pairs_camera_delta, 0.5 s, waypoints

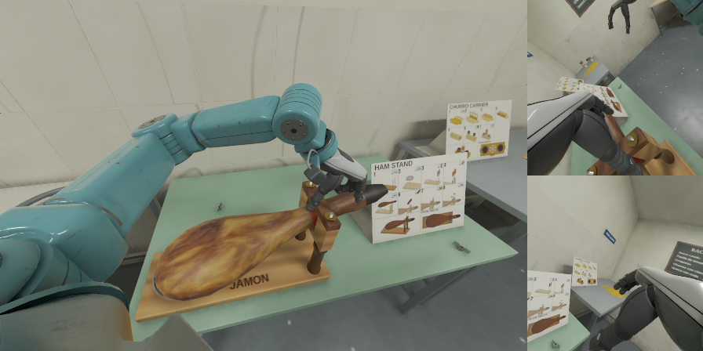R 590 111 234, 25 26 93, 72 -69 0, 90, tips 15 -6 124, 21 99 125, 4 99 125. L 159 58 394, 1 79 61, -98 13 -15, 70, tips 15 12 123, 15 -103 125, 6 -43 74. Base. Head 33 37. Camera 615, 0 -80 -60

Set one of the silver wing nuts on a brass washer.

R: thumb thumb_x=+0 thumb_y=+0 thumb_z=+0 index index_x=+0 index_y=+0 index_z=+0 middle middle_x=+0 middle_y=+0 middle_z=+0 | L: position x=-46 y=-57 z=+46 rotation rx=-5.7 ry=+0.8 rz=+0.1 grip=-26 thumb thumb_x=+0 thumb_y=-21 thumb_z=+1 index index_x=+0 index_y=+16 index_z=+0 middle middle_x=+0 middle_y=+0 middle_z=+0 | base forward=+0 left=+0 turn_left=+0.0
